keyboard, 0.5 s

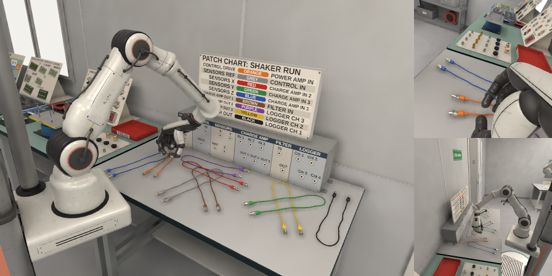R -154 626 1175, -22 94 -26, -77 0 64, 6, tips 24 47 154, 25 87 157, 9 62 106, -14 57 94, -30 55 84. Base. Camera 705, 1 41 91, 100 -3 0

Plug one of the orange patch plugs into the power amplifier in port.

> a8 f37 s5 i4 q5 x1
